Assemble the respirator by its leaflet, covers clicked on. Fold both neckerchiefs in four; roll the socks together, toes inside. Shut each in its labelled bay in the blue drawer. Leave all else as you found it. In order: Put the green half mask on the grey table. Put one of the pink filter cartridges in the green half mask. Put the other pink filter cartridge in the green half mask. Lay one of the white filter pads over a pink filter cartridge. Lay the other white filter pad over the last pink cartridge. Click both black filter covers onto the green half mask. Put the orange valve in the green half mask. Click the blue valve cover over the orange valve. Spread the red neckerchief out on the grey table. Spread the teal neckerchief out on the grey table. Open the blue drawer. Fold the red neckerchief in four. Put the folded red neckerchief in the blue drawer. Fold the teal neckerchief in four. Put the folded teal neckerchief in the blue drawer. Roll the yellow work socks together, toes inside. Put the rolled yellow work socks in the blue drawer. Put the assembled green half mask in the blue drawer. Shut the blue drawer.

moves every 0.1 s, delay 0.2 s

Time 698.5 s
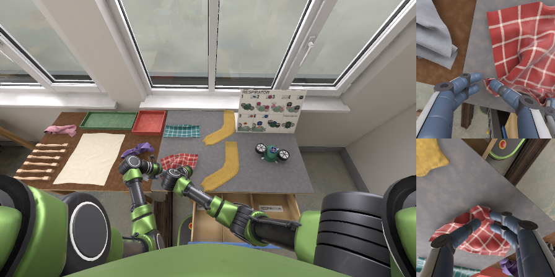C557 R466712321484597518423500436025t500478645i512520646m488520646e535652257 L429712323499600509599500514024t500521645i512480647m488479647e449655237 E500557

Lm500501500
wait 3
R501499499 L500499499
R501497498 L500497498
R502495497 L499495497
R502493496 L498493496
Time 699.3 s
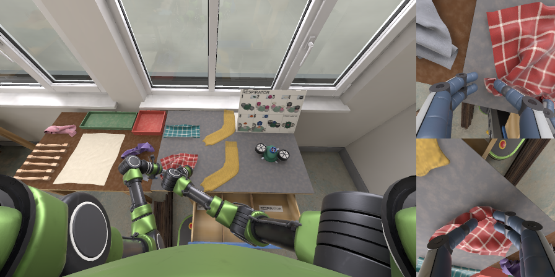C557 R466711321484597518423500436027t500478645i512522646m488521646e535652257 L429712323499600509599500514027t500523646i512478647m488479647e449655238 E500557

R503493496 L497493496
R502495497
hold
hold
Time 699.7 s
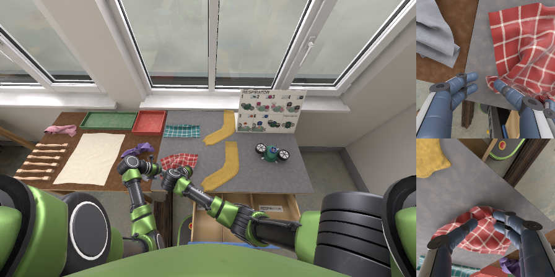C557 R466709320484597518423500436027t500478645i512522646m488521646e536653256 L428710322499600509599500514027t500523646i512478647m488479647e449655237 E500557

hold
L501499499
hold
hold
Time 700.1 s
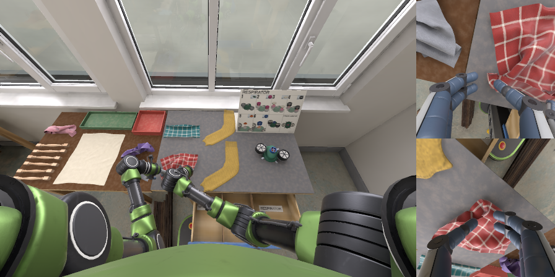C557 R466709320484597518423500436027t500478645i512522646m488521646e536653256 L428709322499600509599500514027t500523646i512478647m488479647e449655237 E500557

R502495500500498500500 L500494500500496500500
R503491501499496499500 L500489501499493500500
R505486502499494499500 L499483503499489500500
R506482503498492498500 L499479504498486500500
R506481504498491498500 L498477505498484499500
R506481505498490497500 L498478506498483499500
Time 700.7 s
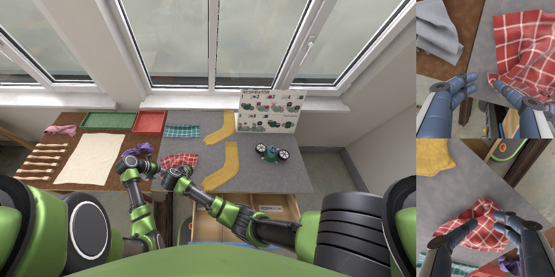C557 R467706321484597516427500432027t500478645i512522646m488521646e537653256 L427706323498600508597500523027t500523646i512478647m488479647e449655237 E500557

R507483507498490497500 L499483507499483499500
R507486509498490497500 L500488508499482499500
R507490511498490497500 L501494509499482499500
R507495513499490497500 L501498510499482499500
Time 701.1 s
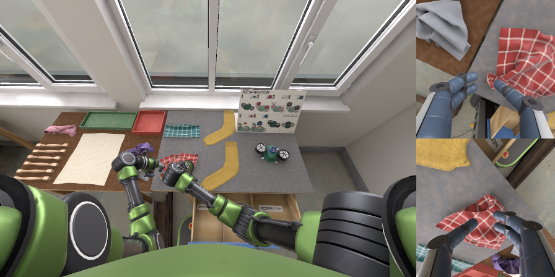C557 R469700323486598512435500424027t500478645i512522646m488521646e538653256 L426699325498600505591500542027t500523646i512478647m488479647e449655238 E500557

R507498515499490497500 L501500510499483499500
R506500516499490498500 L501500510499483499500
R506500516499490498500 L501501510499482499500
R506501516499489498500 L501501510499482499500
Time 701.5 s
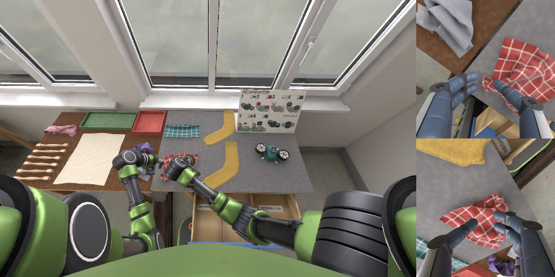C557 R471699328488599508445501417027t500478645i512522646m488521646e537653258 L426699329499600503580499560027t500523646i512478647m488479647e448655239 E500557

R507501516499489498500 L502501510499482499500
R507501516499490497500 L501500510500483499500
R507501516499490497500 L501500510500483499500
R507501516499490497500 L501500510500482499500
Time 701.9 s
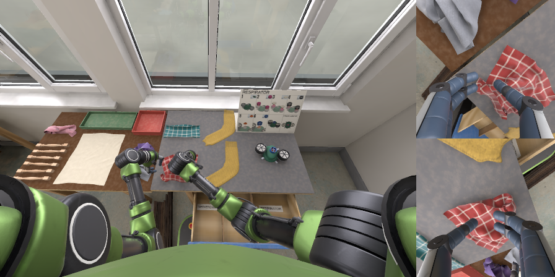C557 R473699333490599505455500410027t500478645i512522646m488521646e537652260 L427699332500600501566500575027t500523646i512478647m488479647e448655239 E500557

R506501516499489498500 L502501510499482499500
R506501516499490498500 L502501510499482499500
R506501516499490498500 L501501510499482499500
R507501517500490498500 L501501510499482499500
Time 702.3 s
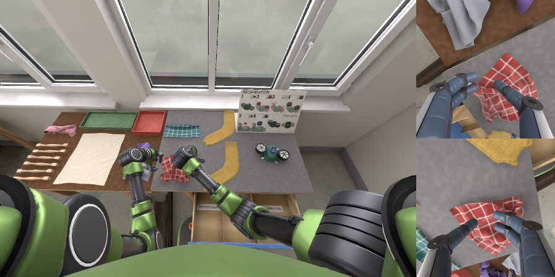C557 R475700339493600502467500406027t500478645i512522646m488521646e536652263 L427700336501600500549500587027t500523646i512478647m488479647e447655240 E500557

R507501516499489498500 L501501510499483499500
R507501516499489497500 L501500510500483499500
R506502516499490497500 L501500510500483499500
R506504517499490498500 L501500510500482499500
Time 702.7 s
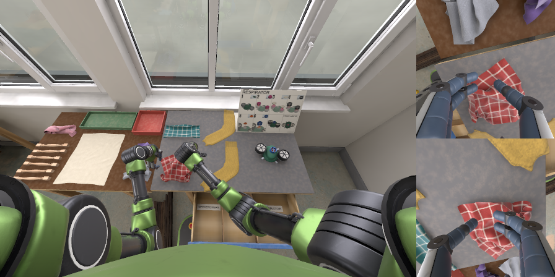C557 R477700345496600500479499402027t500478645i512522646m488521646e536651265 L427700339503600499529501596027t500523646i512478647m488479647e446655242 E500557

R505510518499491498500 L502503511499482499500
R503516518500492498500 L502506512499483499500
R501520515500495499500 L503515513499486499500
R499520511 L504523513500490500500
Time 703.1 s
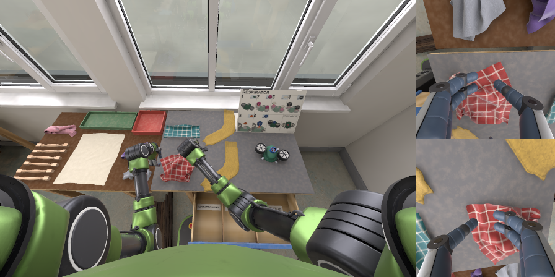C557 R479703351499600498490498401027t500478645i512522646m488521646e534650269 L427701343504600499509501600027t500523646i512478647m488479647e445655244 E500557

R499517507 L504525511
R499513505 L504521508
R500508502 L503513505
L502506502500500500500
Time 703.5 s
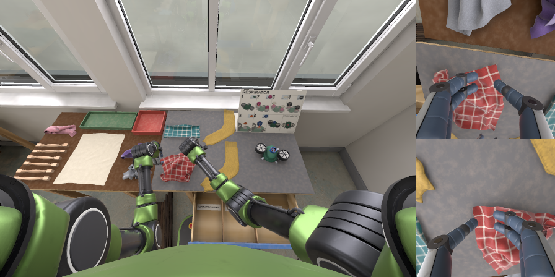C557 R479709355500600498493498400027t500478645i512522646m488521646e533648272 L428708348505600498498502600027t500523646i512478647m488479647e445655247 E500557

hold
hold
R501500499
hold
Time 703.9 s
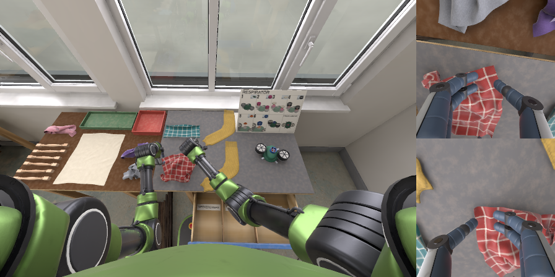C557 R478711355499600498493498400027t500478645i512522646m488521646e533648272 L429711349505600498497502600027t500523646i512478647m488479647e444655247 E500557

R501502499 L501502499
R500507499499500500500 L502506498499501501500
R500511498 L504511498
R500513498 L505513498498502501500
R500511498499499500500 L504511498498502501500
hold
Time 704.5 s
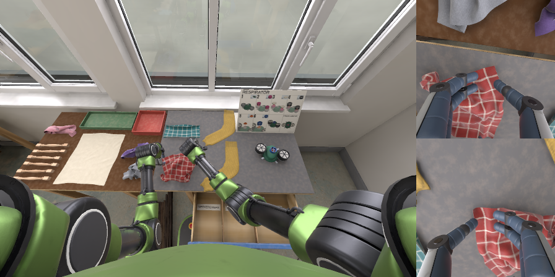C557 R478714355500600497493497400027t500478645i512522646m488521646e532648273 L429713348504600497498503600027t500523646i512478647m488479647e444655248 E500557

hold
L501500499
hold
hold
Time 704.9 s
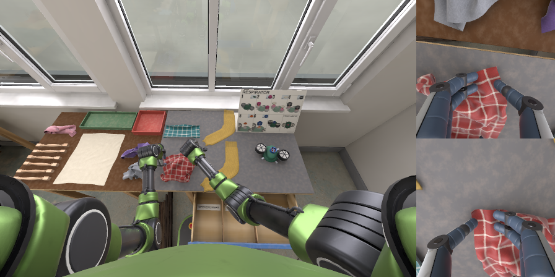C557 R478716355500600497494497400027t500478645i512522646m488521646e532648273 L430716348504600495500505600027t500523646i512478647m488479647e444655248 E500557

R501500499 L501500499
R501501499 L501501499
R501502499 L501502499
R501502499 L501503499
R500502499 L501503499
R500503499 L501504499
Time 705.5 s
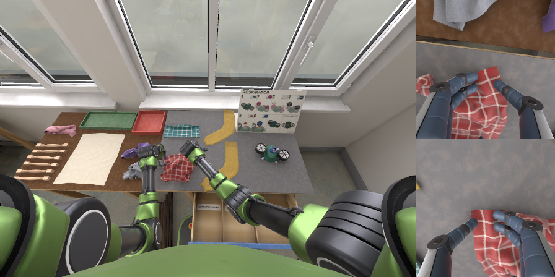C557 R478717355500600497494497400027t500478645i512522646m488521646e532648273 L430717348504600496500504600027t500523646i512478647m488479647e444655248 E500557

hold
L501503498
R501503499t500499501 L501502498
Lt500501500
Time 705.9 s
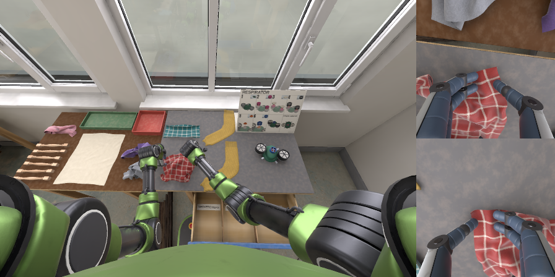C557 R478717355500600497494497400026t500479645i512522646m488521646e532648274 L430717349503600496500504600026t500522645i512478647m488479647e444655249 E500557

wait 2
Rt500503501i500496500m500496500 Lt500496501i500506500m500506500
hold
Rt500504500i500496500m500496500 L501503498t500495500m500506499
R501502498t500505500i500496500m500496500 Lt500494500i500506500m500506500
Ri500496500m500496500 L500502498t500495500i500506500m500506500
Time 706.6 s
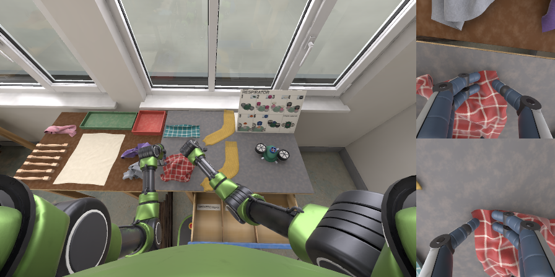C557 R478717356500600498494497400019t500482645i512518646m488518646e532648274 L430717349504600496500504600017t500518646i512483647m488484647e444655249 E500557

R501502497t500504500i500496500m500496500 L500502498t500495500i500506500m500505500
R501503498t500504500i500495500m500495500 Lt500496500i500506499m500506499
Lt500496500i500506499m500506499
Rt500503501i500495500m500495500 L501502498t500496500i500505500m500505500
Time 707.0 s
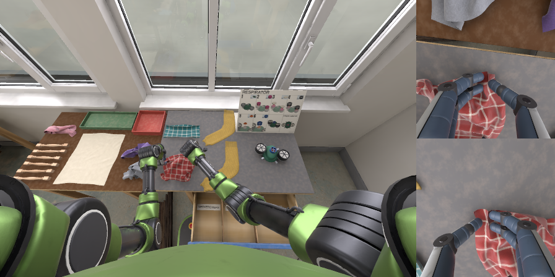C557 R478717355500600497494497400009t500487645i512514646m488513646e532648273 L430717349504600496500504600005t500512645i512490647m488490647e444655248 E500557

R501502498t500503501i500495500m500496500 L501503498t500496500i500505500m500504500
Rt500503501i500495500m500496500 Lt500496500i500505500m500505500
Rt500504500i500495500m500495500 L501503498t500501500i500506500m500506500
R501503498t500505500i500495500m500495500 L501503498t500499499i500502499m500502499
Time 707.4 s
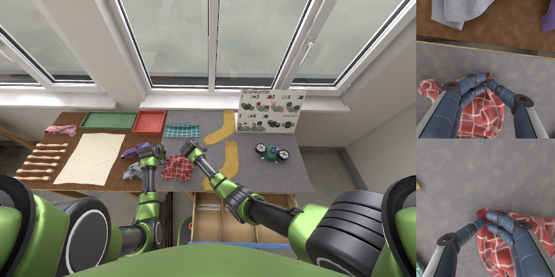C557 R478717355500600497494497400001t500491645i512509647m488509647e532648274 L430717349503600496500504600000t500510646i512494647m488494647e444655249 E500557

Rt500501500i500494500m500495500 Lt500488495i500509496m500509496
Ri500493499m500494500 L500502499t500478489i500516491m500516491
Rt500502499i500497498m500496499 Lt500472484i500521488m500521488
R501503499t500512495i500491496m500491496 L500502499t500474485m500519489
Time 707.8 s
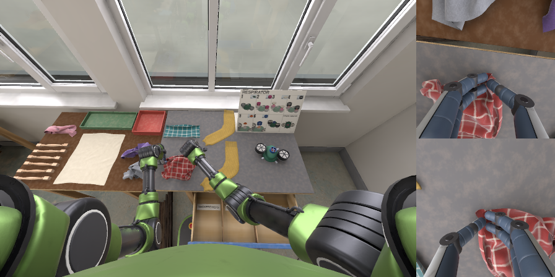C557 R478717356500600497494497400000t500491646i512506648m488506648e531648274 L430717349503600496500504600000t500509645i512495647m488497646e444655249 E500557

Rt500521489i500484491m500485491
R501502498t500527484i500478488m500479488 L501503499i500520489
hold
Ri500480489 L501502498
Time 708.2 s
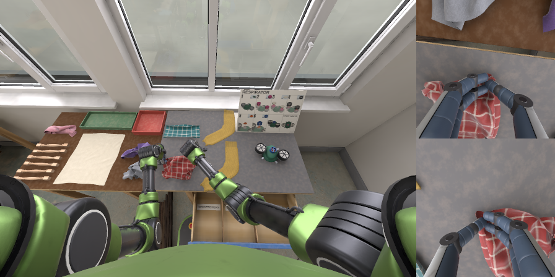C557 R478717355499600497494497400000t500494645i512504646m488504646e532648274 L430717349504600496500504600000t500508645i512496646m488498646e444655249 E500557

R501502499i500484491
hold
R501503499
L500503498
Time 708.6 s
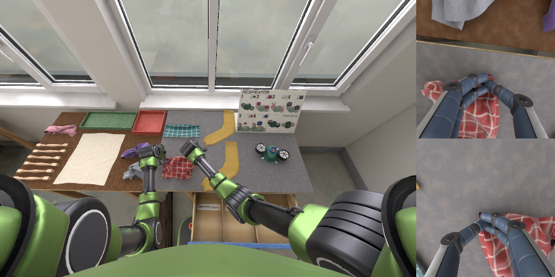C557 R478717355499600497494497400000t500497644i512500645m488505646e532648274 L430717349504600496500504600000t500508645i512496646m488498646e444655249 E500557

hold
R501502499
hold
hold
hold
R501503499
hold
hold
R501502499
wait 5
R501500499 L500500499
R501498499 L500498499
R501495499 L500494499
R501491498 L501490498
R501489498t500521487 L501488498
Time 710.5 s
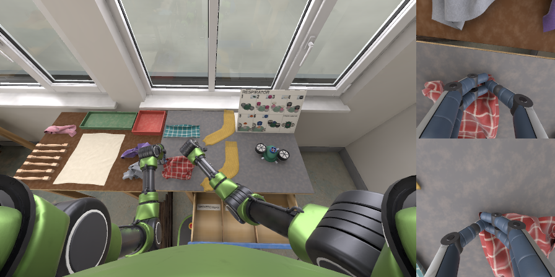C557 R478716355500600496494496400000t500497643i512500645m488505647e532648273 L430717349504600496500504600000t500507645i512496646m488498646e444655249 E500557

R501489498 L501487499
R501490499m500484491 L501490499
R501493500 L501492500
hold
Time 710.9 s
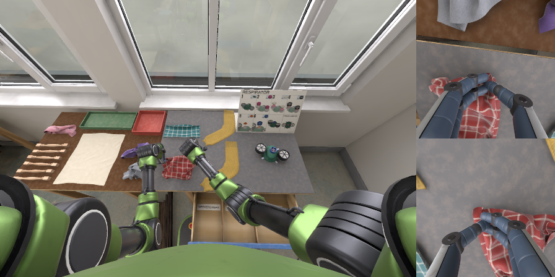C557 R478713355500600497494497400000t500500642i512500645m488501645e532648273 L430713348504600496500504600000t500507644i512496646m488498646e444655248 E500557

hold
Rt500518489i500485492
L500499499
Rt500515491i500487493m500486493
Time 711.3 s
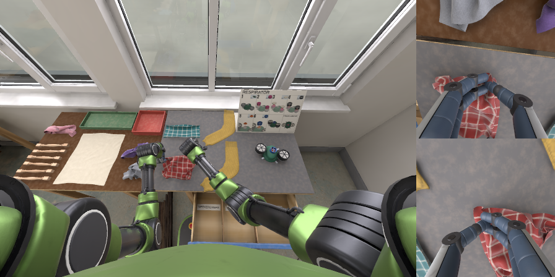C557 R478712355500600497494496400000t500500642i512500645m488501645e532648273 L430712348504600495500505600000t500507644i512496646m488498646e444655248 E500557

Rt500509495i500492496m500491496
Rt500504498i500497498m500496498
Rt500498501i500502501m500501500
Rt500497501i500502501m500502500 L501499499
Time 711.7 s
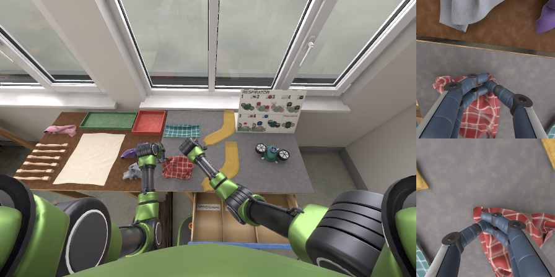C557 R478712355500600497494497400000t500498643i512502645m488503646e532648273 L430712348504600495500505600000t500507644i512496646m488498646e444655248 E500557

Rt500497501
Rt500498500i500501500
Rt500498500
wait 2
Ri500502500
Ri500502501
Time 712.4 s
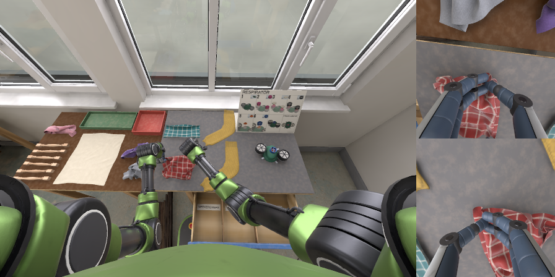C557 R478712355500600497494497400000t500496643i512503646m488504646e532648273 L430712348504600495500505600000t500507644i512496646m488498646e444655248 E500557

hold
Rt500498501
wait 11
Rt500499500
hold
hold
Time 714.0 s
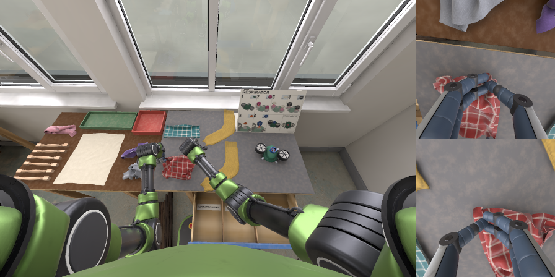C557 R478712355500600497494497400000t500495643i512504646m488503646e532648273 L430712348504600495500505600000t500507644i512496646m488498646e444655248 E500557

Rm500499500
hold
hold
Rt500500501i500500499
Ri500499500
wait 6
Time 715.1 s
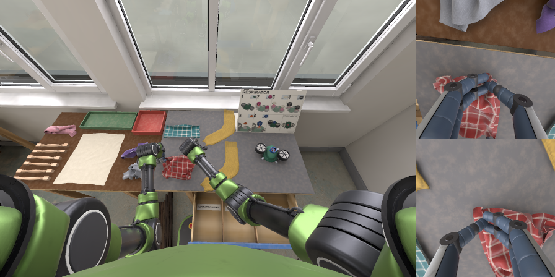C557 R478712355500600497494497400000t500495644i512504646m488503646e532648273 L430712348504600495500505600000t500507644i512496646m488498646e444655248 E500557

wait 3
R500499498501501500500
R501499497t500496500i500503500m500503500
R501499496t500487502i500513501m500512501
R501499496501500500500t500480502i500520501m500520501
R501500496t500482501i500518500m500518500
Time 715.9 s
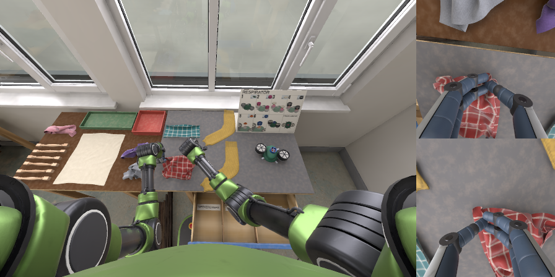C557 R478712354500600497493497400000t500491644i512507646m488507646e532648272 L430712348504600495500505600000t500507644i512496646m488498646e444655248 E500557

R501500496m500512500
Rt500496500
hold
R500501499
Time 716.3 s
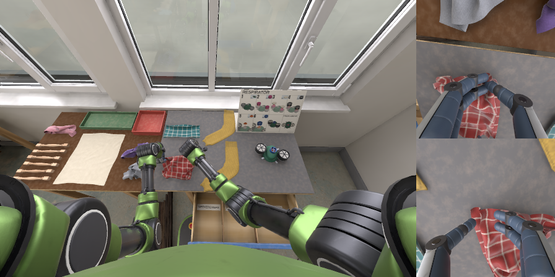C557 R478712353500600498493498400033t500474645i512524647m488524647e533649271 L430712348504600495500505600000t500507644i512496646m488498646e444655248 E500557

R500503499
R500505499
R501507499
R501507499
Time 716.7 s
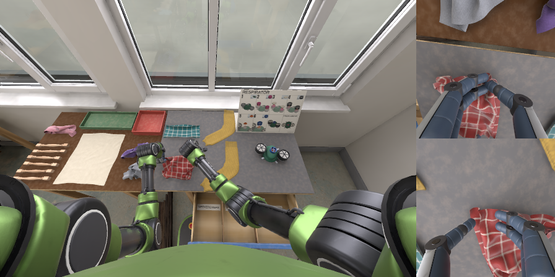C557 R478713353500600498493498400034t500474646i512525647m488525647e533649271 L430712348504600495500505600000t500507644i512496646m488498646e444655248 E500557

R501507499
hold
R501503500
hold
